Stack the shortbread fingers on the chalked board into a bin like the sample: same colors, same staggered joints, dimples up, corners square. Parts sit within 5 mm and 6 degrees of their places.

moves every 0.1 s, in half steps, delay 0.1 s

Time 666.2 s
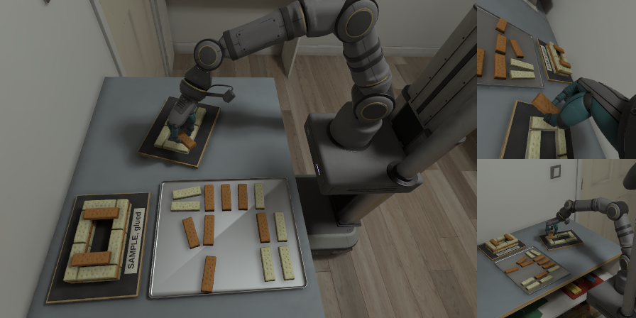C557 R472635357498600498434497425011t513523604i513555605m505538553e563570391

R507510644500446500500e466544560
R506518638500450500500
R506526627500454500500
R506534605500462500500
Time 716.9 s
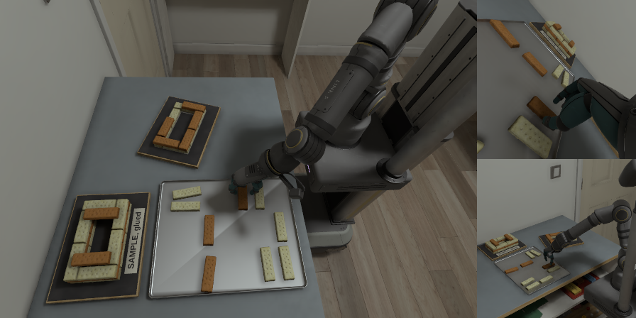C557 R512649322499600500400499499019t512518604i513561605m506536562e581560375

hold
R498500501
hold
R498502501
R499506503
R499510503
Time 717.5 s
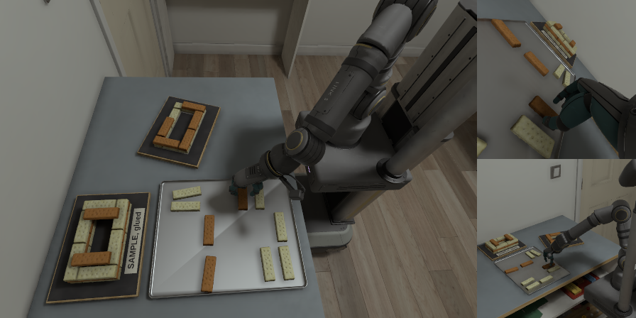C557 R512650322499600500400499498019t512518604i513561605m506536562e581560375

R499514503
R499516503
R499516503
R499514503t500503500i500498500
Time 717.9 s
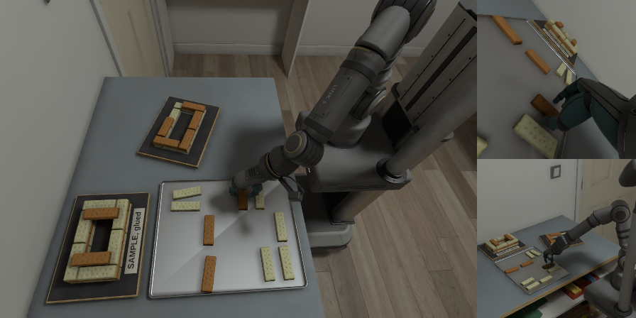C557 R512652322499600500400499498019t512518604i513561605m506536562e580560374

R498510501t500504500i500496500
R498506501t500504500
R498504501t500504500i500497500
Rt500503500i500496500
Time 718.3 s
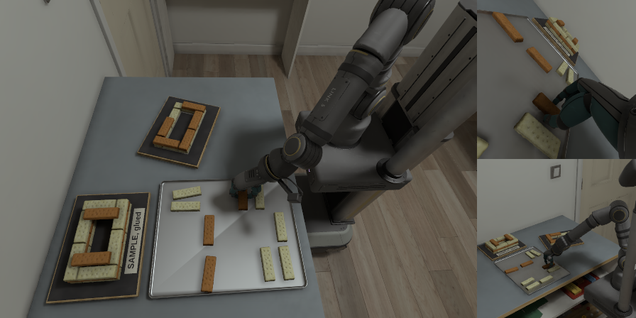C557 R512654322499600500400499498013t513521604i513558605m506536562e579561373

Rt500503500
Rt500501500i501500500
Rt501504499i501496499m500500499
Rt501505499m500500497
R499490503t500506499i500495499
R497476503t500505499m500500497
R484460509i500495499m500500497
